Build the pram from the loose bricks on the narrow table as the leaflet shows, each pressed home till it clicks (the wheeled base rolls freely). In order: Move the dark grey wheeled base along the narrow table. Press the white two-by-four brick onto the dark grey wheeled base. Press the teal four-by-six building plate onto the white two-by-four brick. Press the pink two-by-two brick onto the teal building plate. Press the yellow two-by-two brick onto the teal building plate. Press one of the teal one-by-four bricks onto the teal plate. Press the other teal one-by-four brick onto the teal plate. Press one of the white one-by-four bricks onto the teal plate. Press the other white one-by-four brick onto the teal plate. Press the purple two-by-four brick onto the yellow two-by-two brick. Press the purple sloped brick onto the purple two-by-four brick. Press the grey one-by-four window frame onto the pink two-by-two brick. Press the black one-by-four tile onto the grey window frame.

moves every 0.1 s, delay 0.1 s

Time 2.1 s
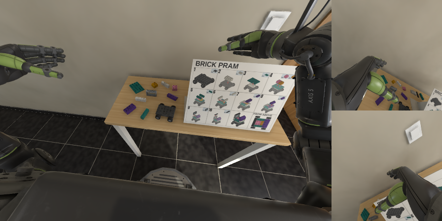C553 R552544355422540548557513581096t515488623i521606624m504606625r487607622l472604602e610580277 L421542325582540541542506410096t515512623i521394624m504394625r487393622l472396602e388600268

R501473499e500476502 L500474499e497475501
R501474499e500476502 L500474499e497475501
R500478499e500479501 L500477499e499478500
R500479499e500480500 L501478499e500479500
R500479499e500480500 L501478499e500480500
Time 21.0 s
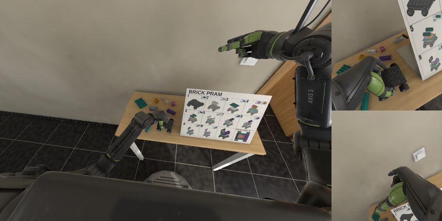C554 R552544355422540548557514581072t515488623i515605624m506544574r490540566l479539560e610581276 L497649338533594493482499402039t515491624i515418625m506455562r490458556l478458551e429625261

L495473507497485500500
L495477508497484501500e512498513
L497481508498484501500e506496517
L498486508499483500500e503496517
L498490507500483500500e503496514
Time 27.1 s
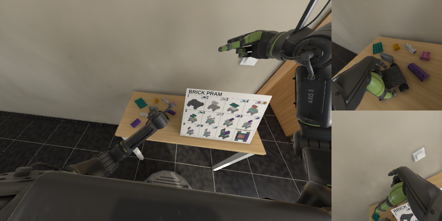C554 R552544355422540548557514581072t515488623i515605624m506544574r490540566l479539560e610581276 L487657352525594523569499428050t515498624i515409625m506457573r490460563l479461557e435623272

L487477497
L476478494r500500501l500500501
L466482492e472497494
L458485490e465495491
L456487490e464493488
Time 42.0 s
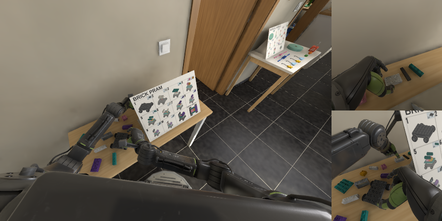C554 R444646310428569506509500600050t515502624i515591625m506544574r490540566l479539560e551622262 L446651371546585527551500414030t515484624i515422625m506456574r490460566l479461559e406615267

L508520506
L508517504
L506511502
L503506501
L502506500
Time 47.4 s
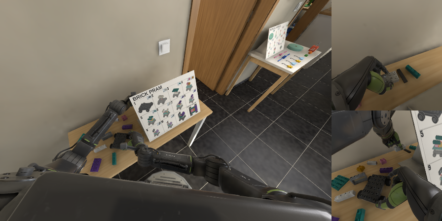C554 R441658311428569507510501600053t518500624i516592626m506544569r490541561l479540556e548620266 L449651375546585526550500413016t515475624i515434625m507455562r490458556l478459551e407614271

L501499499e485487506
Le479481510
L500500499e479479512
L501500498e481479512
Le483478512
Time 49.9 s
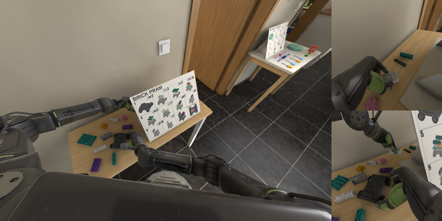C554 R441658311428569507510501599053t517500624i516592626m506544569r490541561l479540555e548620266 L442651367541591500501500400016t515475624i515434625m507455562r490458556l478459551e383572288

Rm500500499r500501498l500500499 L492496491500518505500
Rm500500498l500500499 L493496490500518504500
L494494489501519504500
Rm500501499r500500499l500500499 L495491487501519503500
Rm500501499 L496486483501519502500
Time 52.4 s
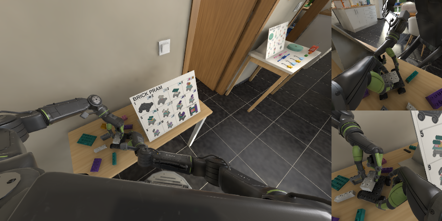C554 R441658311428569507510501599054t517500624i516592626m506544565r489542558l478541553e548620266 L430648314496585448400500508016t515475624i515434625m507455562r490458556l478459551e382573285

hold
hold
hold
L504500501501498500500
L506502502501497501500
L505505501
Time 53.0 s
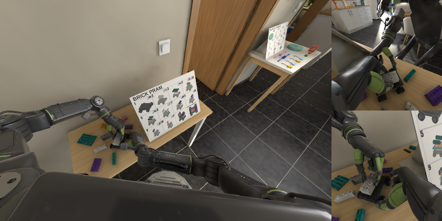C554 R441658311428569507510501599054t517500624i516592626m506544565r489542558l478541553e549620266 L431649313495585448400500509016t515475624i515434625m507455562r490458556l478459551e382573286

L502506499
L500504499
hold
hold
L498501499t502475492i504525490m500500501r500499500e500497502
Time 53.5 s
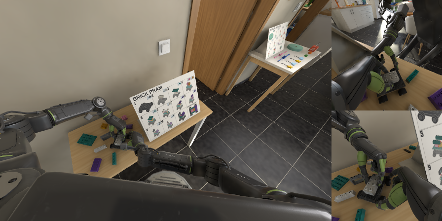C553 R441658311428569507510501599054t517500624i516592626m506544565r489542558l478541553e548620266 L431651314495585448400500509016t515475624i515434625m507455562r490458556l478459551e383574286

L496500499t503470489i506530487
L494500500t503470489
Rt498509501 L494500500
Lm500500499
L497499500
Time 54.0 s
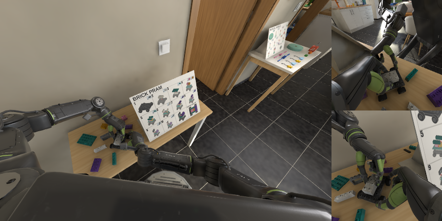C553 R441658311428569507510501599053t518500624i516592626m506544565r489542558l478541553e548620266 L430651314495585448400500509014t515473624i515433625m507455563r490457556l478459551e382573286

L500499500
L503499500
L506499499
Rm500500501l501499501 L507499499
Rr500500501 L506499498
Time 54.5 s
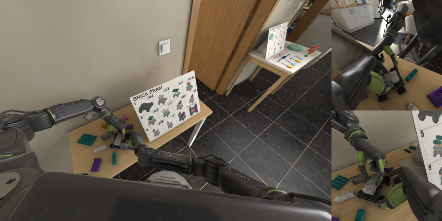C554 R441658311428569507510501599053t518500624i516592626m506544565r489542558l478541553e549620266 L431651314495585448400499509015t515476624i515436625m507455562r490457556l478459551e383573286

L504499497
L501499497
L499499498
Rt497509501 L496499498
Rm500500501 L495499499t503467488i505527488
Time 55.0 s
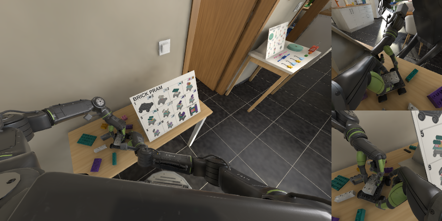C554 R441658310428569507510501599053t518500624i516592626m506544566r490542559l479540554e549620266 L431651313495585448400499509015t515476624i515436625m507455562r490457556l478459551e382573286

L496500499
L498500499t503469489i505529488
Rt496509500r500499501l500500501 L501499499
L503500499
Rm500499501 L502502498t503471490i502531487
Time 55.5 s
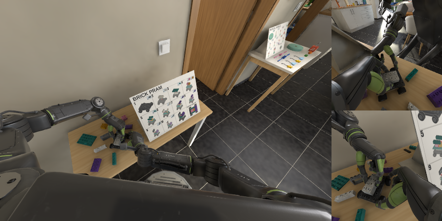C554 R441658310428569507510501599053t518500624i516592626m506544567r490541560l478540554e548620266 L430651314495585448400499508015t515474624i518434625m507455562r490457556l478459551e382573286

L501503498
L501505497
L501507497
Lt502470489
Rm500501499
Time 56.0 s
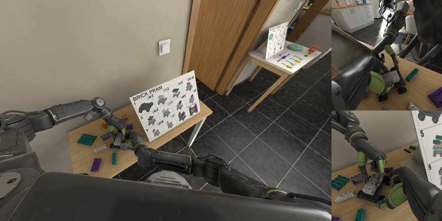C553 R441658311428569507510500599053t518500624i516592626m506543568r490541560l478540555e548620266 L431652314495585448400499508015t517475624i518435625m507455562r490457556l478459551e383574287

Rr500500499l501500499 L500500497
L500495497
Rm500500499r500501499 L501495498
L501496498t504469489i503529488
hold
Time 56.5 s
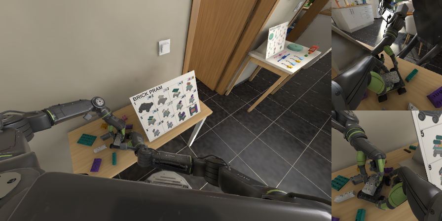C554 R441658310428569507510501599053t518500624i516592626m506544566r490542559l479540554e549620266 L431651313495585448400499508015t516475624i516435625m507455562r490457556l478459551e382573286

hold
Rm500500499r500500499
Rl500500499
hold
hold
Rl500501500 Lt501473491i505525490
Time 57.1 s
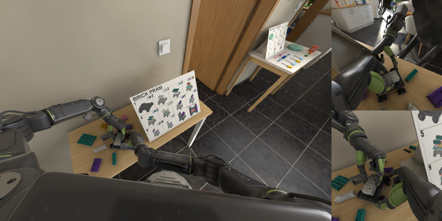C554 R441658310428569507510501599053t518500624i516592626m506544565r490542558l478540553e549620266 L431650313495585448400499509015t518475624i515435625m507455562r490457556l478459551e382573286

L501498499t500475492i504523491
L501494500t500477493i504521492
L500490500t501479494i502520493
L500492499t501480495i503519494
Lt501481495
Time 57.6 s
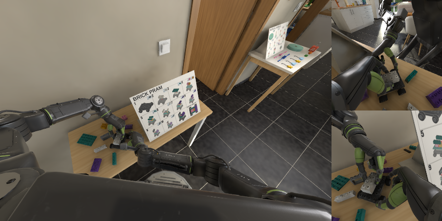C554 R441658310428569507510501599053t518500624i516592626m506544565r490542558l478541553e548620266 L431648314495585448400499509016t516476624i516435625m507455562r490457556l478459551e382572285

Li502518494
Lt501481495
Lt501482495i502517494
L502502500499501500500
L503505500498502500500
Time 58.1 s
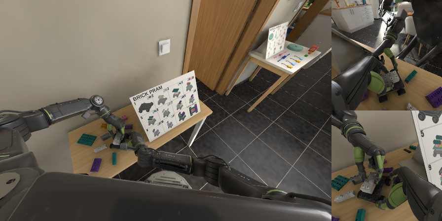C554 R441658311428569507510501599053t518500624i516592626m506544565r490542558l478541553e549620266 L431648314495585448400500509016t516475624i515435625m507455562r490457556l478459551e382573286

L503508500i503517495
L501508500
L501505499
hold
hold
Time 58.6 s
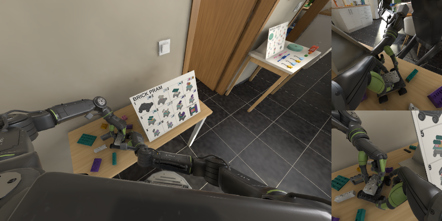C553 R441658311428569507510501599053t518500624i516592626m506544565r490542558l478541553e548620266 L431651314494584447401500510016t517475624i516435625m507455562r490457556l478459551e384575287

hold
hold
L498500499t501474492i504525491m500500501
L496499499t501469489i505529488
L494499499i504530487
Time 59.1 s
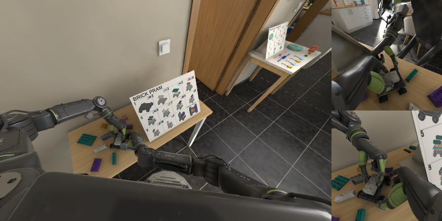C554 R441658311428569507510501599053t518500624i516592626m506544565r490542558l478541553e548620266 L431651314494584447401500510015t516475624i516435625m507455563r490457556l478459551e384574287

L495499500
L495500501
L497499501
L501499500
L504499499
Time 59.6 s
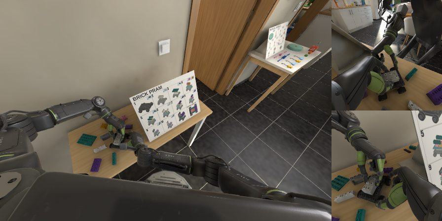C554 R441658311428569507510501599053t519501624i516593626m506544565r490542558l478541553e548620266 L430651314495584447400500510014t516474624i518434625m507455563r490457556l478459551e384575287

Rt495508501m500500499r500501499l501500499 L507499498
L509499498
Rt494508501 L508499497
L505499496
Rm500500501r500499501l500499501 L501499496t502466489i502526489
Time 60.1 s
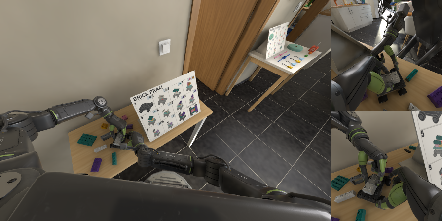C554 R441658310428569507510501599053t518500625i516592626m506544564r490543557l479541552e549620266 L432651314494585447401499510016t516477624i518437625m507455563r490457556l478459551e384575287

Rt495509500m500500502r500499502l500499502 L498499497e499497501
Rm500500503 L496499498
Rr500500502l500500502 L494499498t503466488i500527487
Rm500500502
L498500498t504469489i501530487
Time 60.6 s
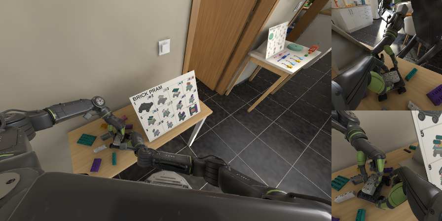C554 R441658310428569507510500599053t518500624i516592626m506544568r490542560l478540555e548620266 L430651314495585447400500510015t516474624i518434625m507455563r490457556l478459551e383573287

L501500499
L503500499
L503502499
Rm500500499 L502504499
L502506498
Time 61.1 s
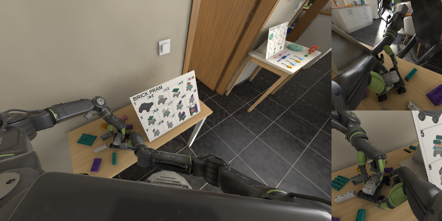C553 R441658311428569507510500599053t518501624i516592626m506544568r490542560l478540555e548620266 L430651314494584447401500511015t516475624i515435625m507455563r490457556l478459551e384574288

Rt494508500l501500499 L501507498
Ri500493500r500500499 L501507498
L501505498
L501500498t501469489
Rm500500499 L501496499
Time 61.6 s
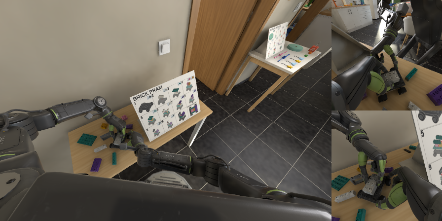C553 R441658311428569507510501599053t518501624i516592625m506544567r490542560l479540554e548620266 L430651314494584447401500511015t516475624i515435625m507455563r490457556l478459551e384574288

Rt494507501i500494501r500500499l500500499 L501496499
Rt495505501i500496501
Rt496504501i500497501m500500501r500500501l500500501
Rt495507500i500495500
Rt495509500i500493500 L501497500
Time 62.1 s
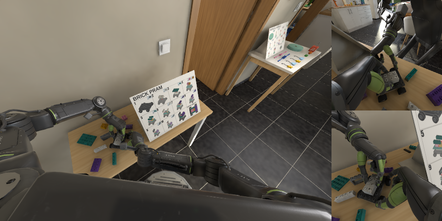C554 R441658310428569507510501599053t518500625i516592626m506544567r490542560l479540554e549620266 L431651314494584447401499510015t515474624i515434625m507455563r490457556l478459551e384574287

hold
Lt504470489
hold
Rm500500499r500500499l500500499
Rt495506500i500495501
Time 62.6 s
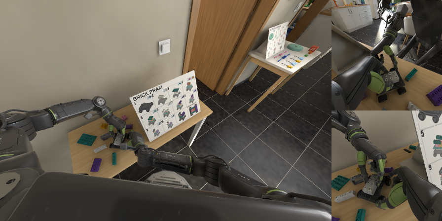C554 R441658310428569507510501599053t518501624i516592625m506544567r490542560l478540554e549620266 L431651314494584447401499510015t516474624i515434625m507455563r490457556l478459551e384574287

Rt495504500i500497501 Lt503477493i504524492
Rt495503500m500500501r500500501l501500501 Lt501492498i501508498
Ri499497500m500500502 Lt500501500i500499500
Rt495507501i499494501 Lt500503500i500497500
Rt495508501i499493501m500500499r499500499l500500499 L501498499t500505500i500496500
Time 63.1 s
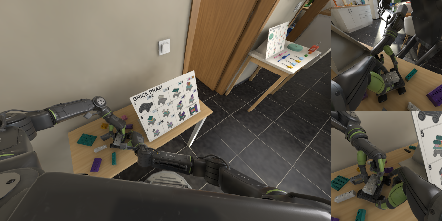C554 R441658310428569507510501599053t518500624i516592626m506544568r490542560l479540555e549620266 L431650314494584447401500510019t515477624i515432626m507455563r490457556l478459551e384574287

Rm500500498 Lt500507500i500492500m500500502r500501502l500500503
Rr500500498 Li500494500m500500506r500502506l500501503
Ri500493500r500500499 Lt499502500m500500507r500501504l501502506
Rm500500501r500500501l500500501 Lt500499500m500500506l500501503
Rt495508500 Lm500501505r500500502
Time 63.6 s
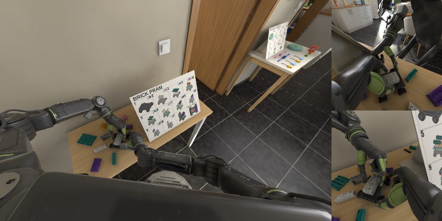C554 R441658310428569507510501599053t518501625i516592626m506544567r490541559l478540554e548620266 L431650314494584447401500510028t515483624i515425626m507456570r490459561l478460556e384574287

Rm500500502 L501497499m500501504l500500502
L501487499t500499500r500500502
Rl501500500 L500478499501500500500r500500502
Rm500500499 L499483498507500499500r500500502l501500502
Rr500500499 L499493497513500498500r500500502
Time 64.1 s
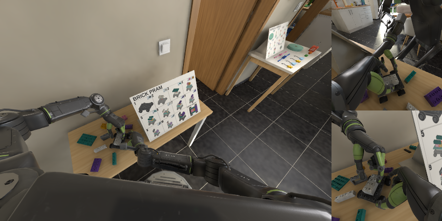C554 R441658310428569507510501599052t518501624i516592625m506544568r490541560l479540555e548620266 L431644314495587450401500510026t515481624i515425626m507457574r490459564l478460558e380570284

Rm500500498l500500499 L499498496516500498500
Rm500500498r500501498 L500499496515500498500r500501501
Rt495507501i499494501l500501499 L500499497509500499500r500501501
Ri499495501 L500499499503500499500
Rt495506500l501500500 L501499500
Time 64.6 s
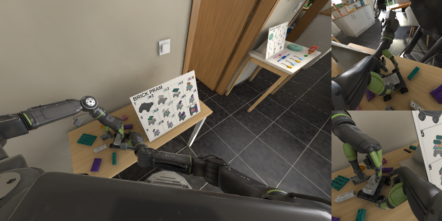C553 R441658311428569507510501599053t518501625i516592626m506544566r490542558l478541553e549620266 L430644313497595469401500510026t515481624i515425626m507457574r490460566l479460559e375566277

Rt495508500i499492500 Lt500495500i501507500
Ri500492500m500500501r500499501
Rm500500502l500499501 Lt500495500i500507500
Rr500499502 Lt500496500i500506500
Ri499493501r500500501 Lt500496500i500506500
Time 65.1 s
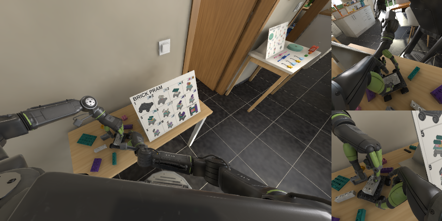C554 R441658311428569507510501599052t518501624i516592625m506544567r490541560l478540554e549620266 L430644313497595469401501510016t515476625i515433626m507457574r490460566l479460559e375566277

Lt499496500i500507500
Rm500500499r500501499l501501499 Lt499495500i500507500
Rm500500498r500501498 Lt500495500i501507500
Rl500501499 Lt500495500i501507500
Lt500495500i501507500
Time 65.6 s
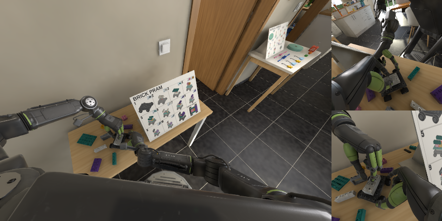C554 R441658311428569507510500599052t518501624i516592626m506544566r490542559l479541553e549620266 L430644313497595469401500510004t515469625i516443626m507457574r490460566l479460559e375566277

Lt500495500i501506499
Rm500500501r500499501 Lt500495500
L500500499t500495500
L500504499t500494500
L500509499t500493500
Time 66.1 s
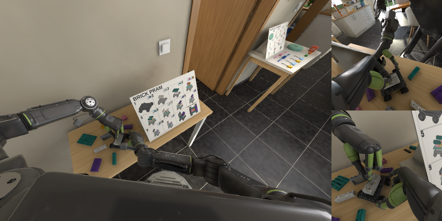C554 R441658311428569507510500599052t518501624i516592626m506544567r490541559l478541553e549620266 L430645313497595469401501510000t515463625i517451625m507457574r490460566l479460559e375567277

L499510500t500497499i499499500
L499508501i499499501
L498509500
L497512499t501482493i503514494m500500499r500500499l500500499
L498511499t502467484i506529484m500500497r500500497l500500497
